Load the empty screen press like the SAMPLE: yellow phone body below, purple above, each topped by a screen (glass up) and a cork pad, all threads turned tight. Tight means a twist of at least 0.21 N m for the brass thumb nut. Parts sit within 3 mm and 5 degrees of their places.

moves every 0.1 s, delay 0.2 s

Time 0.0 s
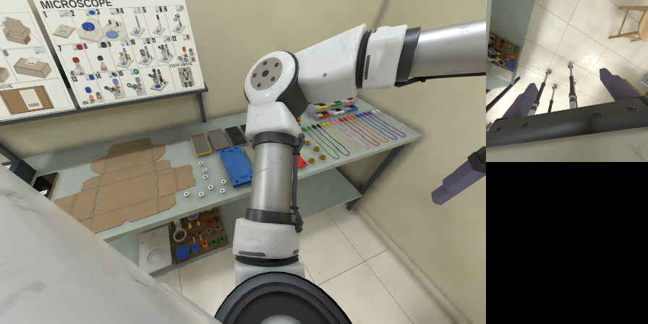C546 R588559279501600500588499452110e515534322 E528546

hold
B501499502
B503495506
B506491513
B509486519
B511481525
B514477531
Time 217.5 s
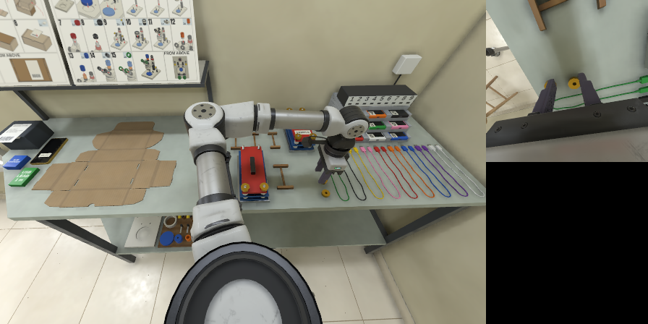C550 R572631343499600500493500600040e482569335 E500550

hold
hold
hold
hold
R501510501
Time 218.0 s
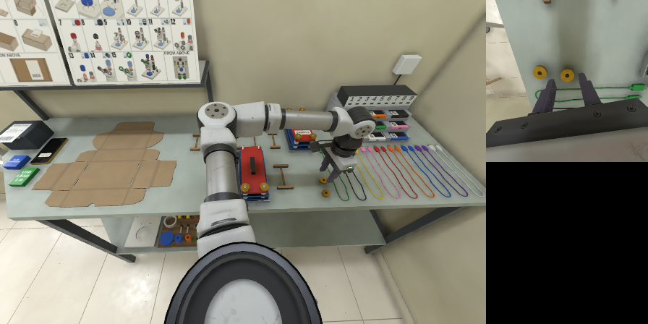C550 R575632344500600500481500598040e485570336 E500550

R502520501
R502521500
R501516499
R500509500
R500503500
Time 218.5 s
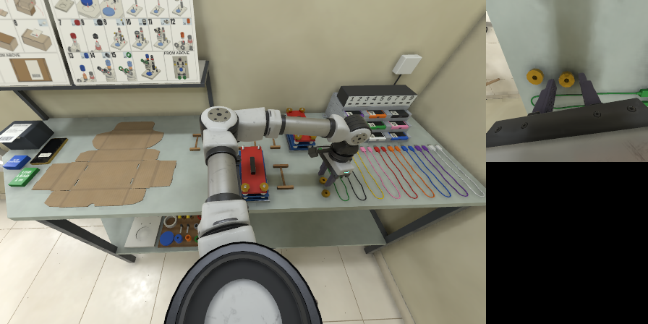C550 R576640344500600500481500598040e486574336 E500550

hold
R500500500500500500477
hold
hold
hold
hold
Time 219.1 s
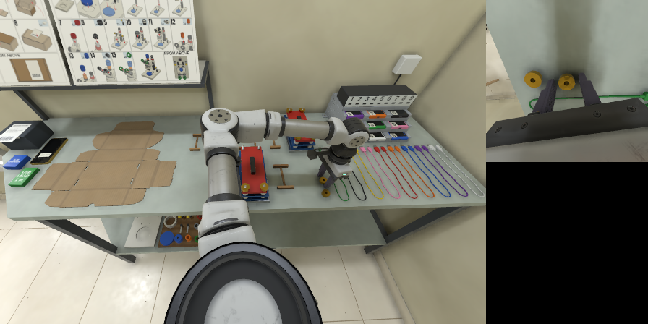C550 R576641344500600500481500598031e486574336 E500550

hold
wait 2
R493491502500493500500
R485483505500484500500
R472481510500471500500
R461483514500459500500
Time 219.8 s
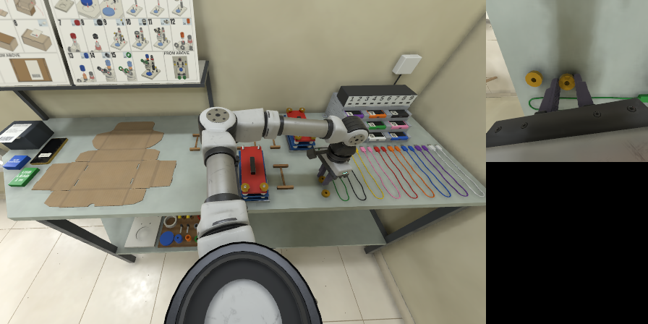C550 R573637345500600500470500595026e483572335 E500550

R456483516500453500500
R454483517500452500500
R454483517500451501500e464490484
R454483517500451501500
R455483516500451500500
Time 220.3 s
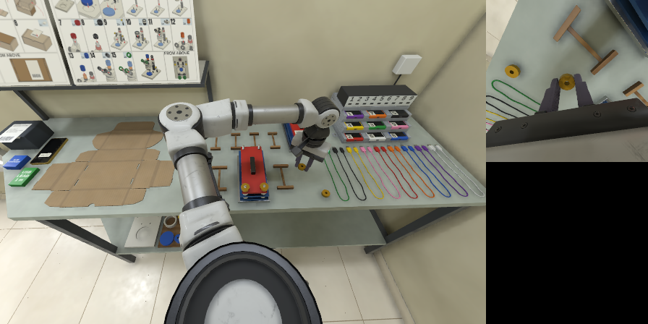C550 R549628354501600500408501540026e463566328 E500550

R454483516500451500500
R454483517500451500500
R454483517500452501500
R454484517500452501500
R455486517500452500500
